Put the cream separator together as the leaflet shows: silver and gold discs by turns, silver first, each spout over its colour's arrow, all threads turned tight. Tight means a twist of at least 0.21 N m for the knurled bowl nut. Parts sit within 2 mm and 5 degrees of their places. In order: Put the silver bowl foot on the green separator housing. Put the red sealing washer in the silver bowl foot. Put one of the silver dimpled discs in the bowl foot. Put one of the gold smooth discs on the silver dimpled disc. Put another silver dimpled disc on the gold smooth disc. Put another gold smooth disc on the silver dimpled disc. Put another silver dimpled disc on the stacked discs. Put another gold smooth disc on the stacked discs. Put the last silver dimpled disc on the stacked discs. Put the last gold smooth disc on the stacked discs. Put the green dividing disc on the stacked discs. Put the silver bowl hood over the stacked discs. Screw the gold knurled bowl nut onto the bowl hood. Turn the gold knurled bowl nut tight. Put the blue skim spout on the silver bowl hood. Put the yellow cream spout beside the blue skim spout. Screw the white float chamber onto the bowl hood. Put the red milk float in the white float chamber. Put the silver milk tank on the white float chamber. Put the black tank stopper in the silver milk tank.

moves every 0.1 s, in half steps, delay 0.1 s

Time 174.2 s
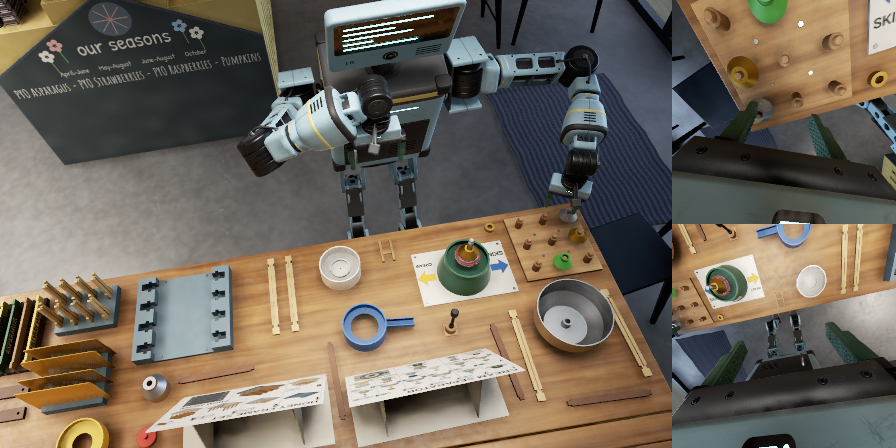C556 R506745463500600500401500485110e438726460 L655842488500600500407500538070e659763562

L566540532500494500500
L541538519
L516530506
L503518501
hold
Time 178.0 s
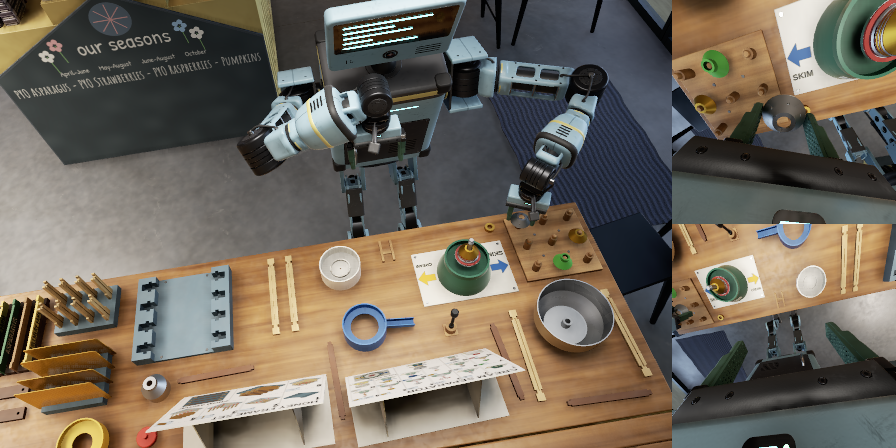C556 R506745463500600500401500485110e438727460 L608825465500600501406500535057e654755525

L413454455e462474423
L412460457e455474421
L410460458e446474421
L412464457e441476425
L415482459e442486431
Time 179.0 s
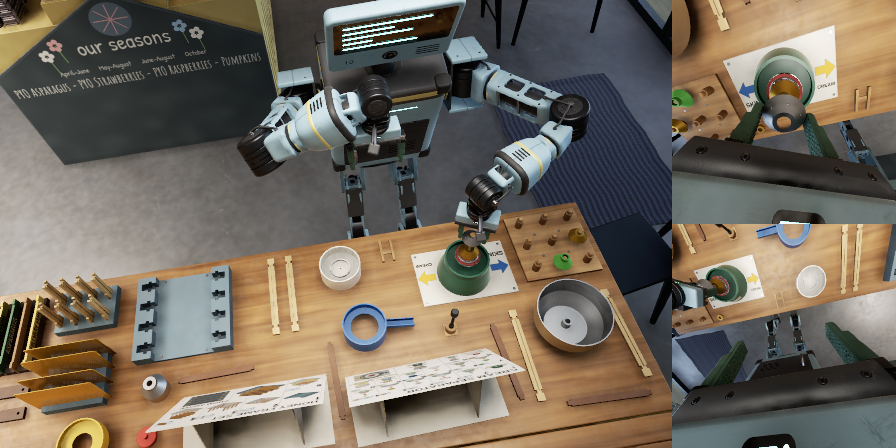C556 R506745463500600500401500485110e437726460 L573818447500600500406500535057e632749494

hold
hold
L500510500
L500522500
L498526501
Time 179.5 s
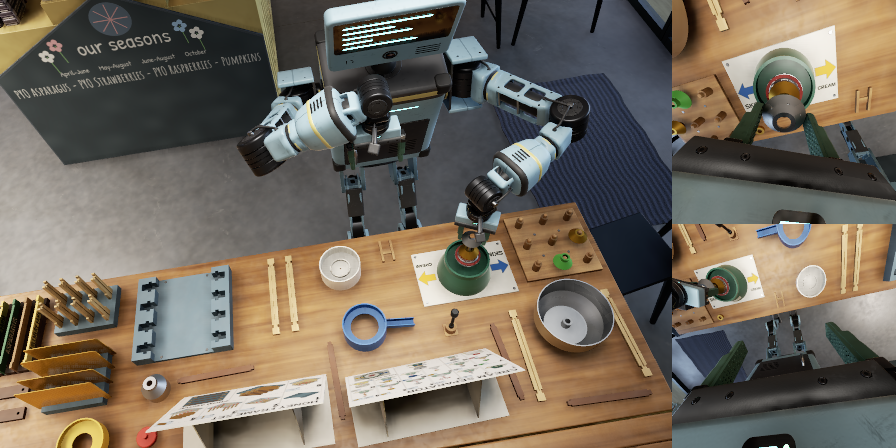C556 R506745463500600500401500485110e437726460 L573819447500600500406500535057e633750494

L500524500
L500524500
L500526500
L500536500
L500546500e495516493
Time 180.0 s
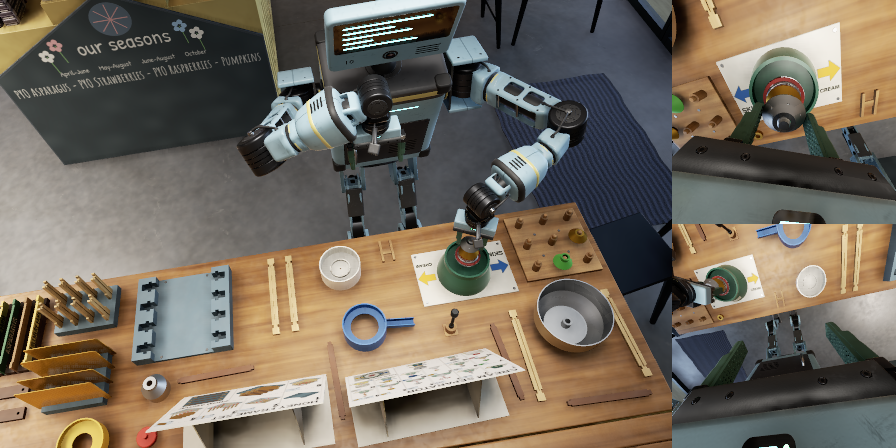C556 R506745463500600500401500485110e437726460 L573826447500600500406500535057e632753493

L500542500
L500528500500500500511
L498512501
hold
hold
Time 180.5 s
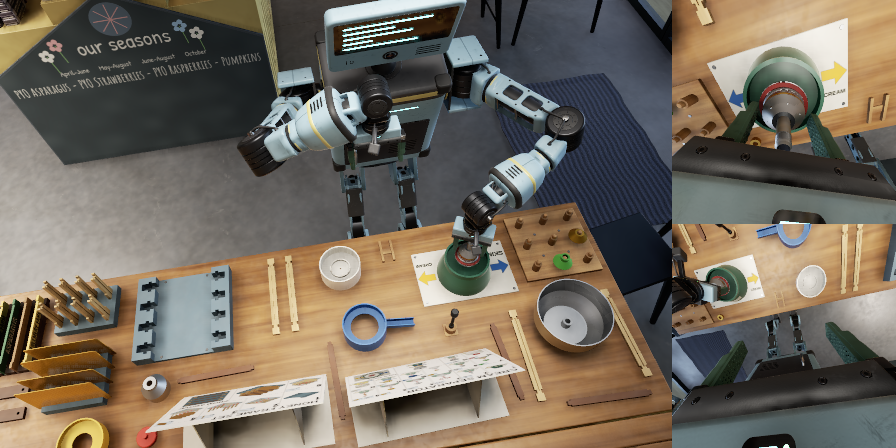C556 R506745463500600500401500485110e438726460 L573834447500600500406500534068e631757492

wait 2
L500484500
L502462499
L502434499
L507420501
L536434508e526468530
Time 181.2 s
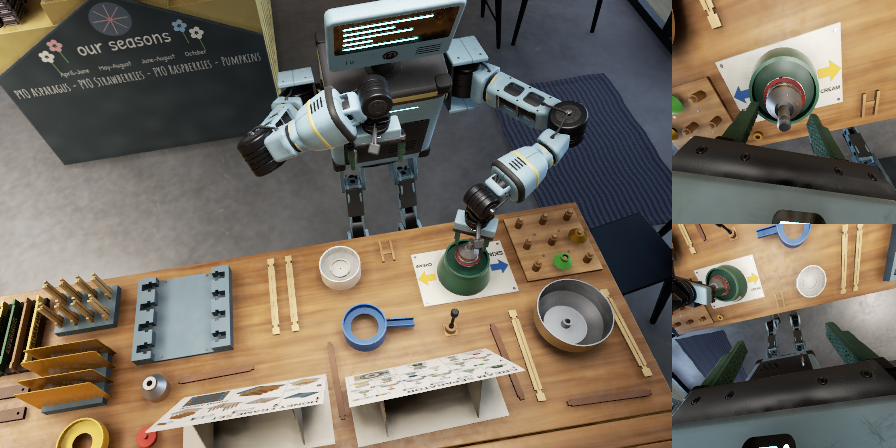C556 R506745463500600500401500485110e438726460 L573824447500600500406500535068e632754493

L571464517e546480550
L591500524e555504561
L598524525e555518566
L598532525e552522569
L598536525e545520568
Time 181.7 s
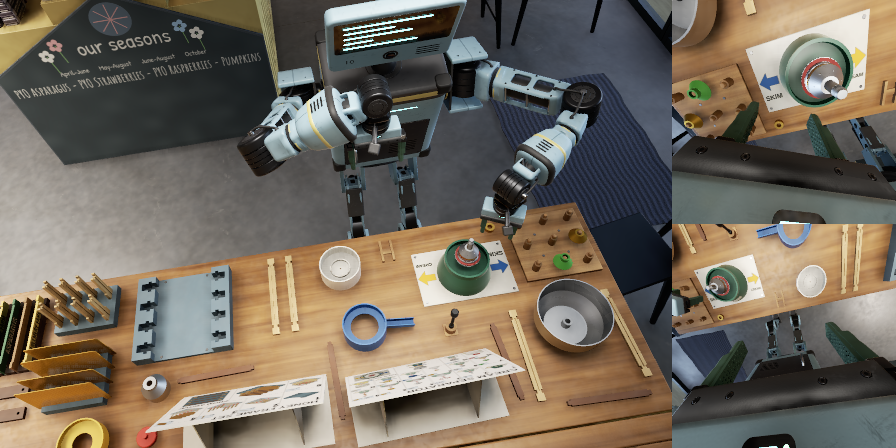C556 R506745463500600500401500485110e437726460 L594820452500600500406500535068e644751507

L601536526e541520569
L600532524e533518566
L598534525e527518562
L598532525
L599536527
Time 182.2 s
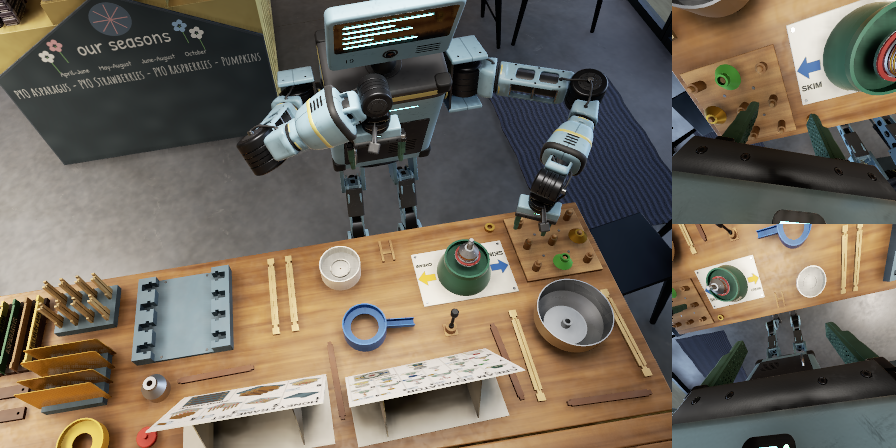C556 R506745463500600500401500485110e437726460 L621829460500600500406500535068e654756526

L600534524
L600532524
L600534524
L600534524
L596534526
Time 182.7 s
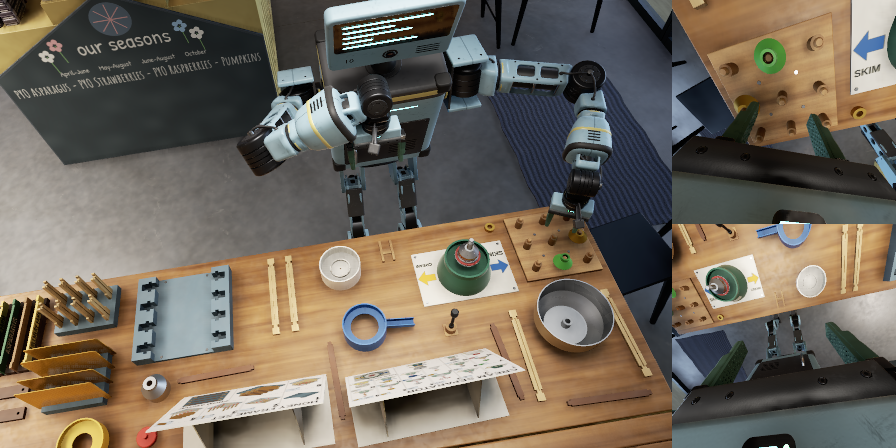C556 R506745463500600500401500485110e437726460 L648839467500600500406500535068e658761540

L588538523500502500500
L576540519
L549538512
L521532504e499498487
L504520500e500498489
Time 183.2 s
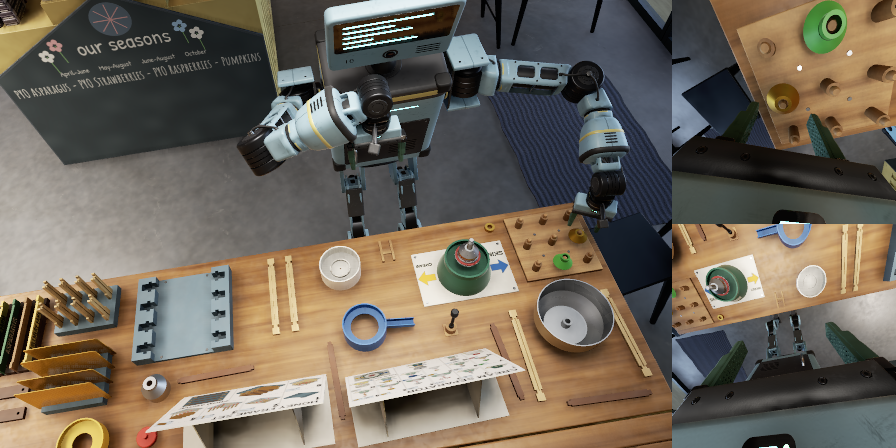C556 R506745463500600500401500485110e437726460 L667850473499600500407499536068e658763542

hold
hold
hold
L500514500499498498500
L497530499
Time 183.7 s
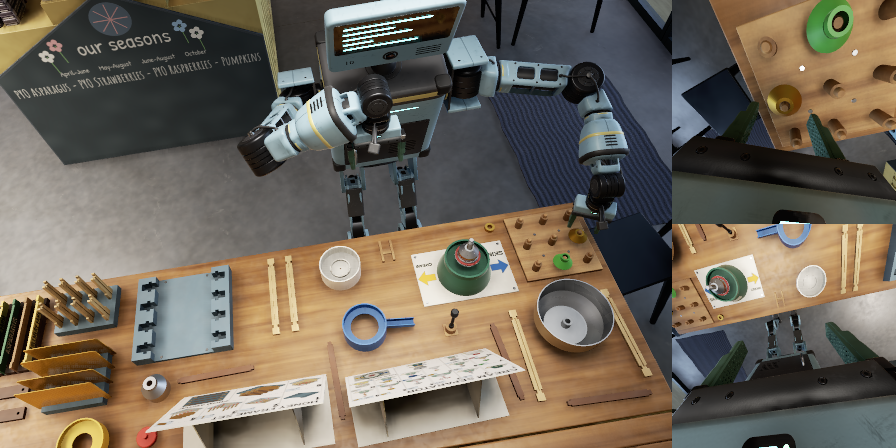C556 R506745463500600500401500485110e438726460 L668852472500600500406500535068e658764542

L497538499
L499538498
L500536500
L501530502
L499516503
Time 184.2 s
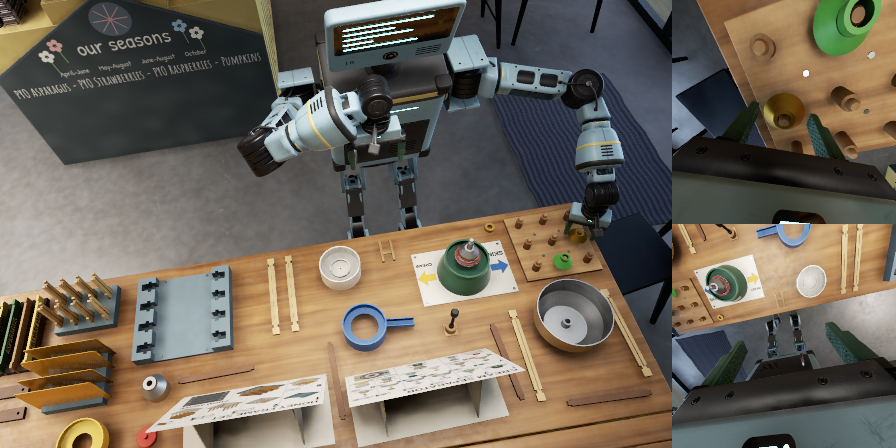C556 R506745463500600500401500485110e438726460 L667861472501600500406501535068e658766538

L500504500
hold
L500500500498500501487
hold
L500500500500500500500
L500500500
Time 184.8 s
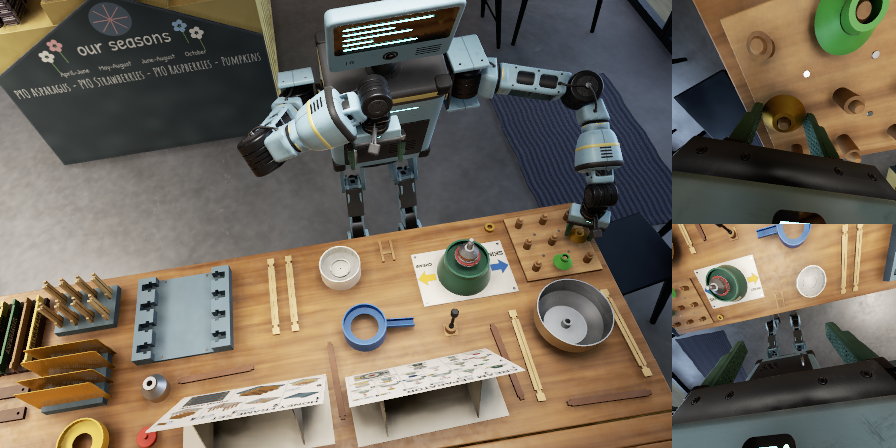C556 R506745463500600500401500485110e438726460 L667862472500600499406501535057e657767538

hold
hold
L500484500
L497466499
L482444495
L460432489
